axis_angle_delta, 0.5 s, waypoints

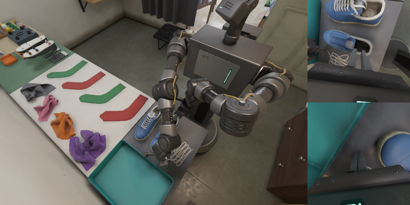R 612 25 14, 0 0 -100, -59 -81 0, 0. L 384 -46 140, 27 -24 -93, -96 -7 -26, 14. Base. Camera 767 148 920, -41 -39 -83, -65 76 -4

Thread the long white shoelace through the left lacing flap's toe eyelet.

right position: -0.6 0.5 0.6; rotation: -0.30 -0.20 0.93 0.2; gripper: 1.4
left position: 0.0 0.0 0.0; rotation: -0.02 0.39 0.92 0.1
base: 0.0 0.0 0.0
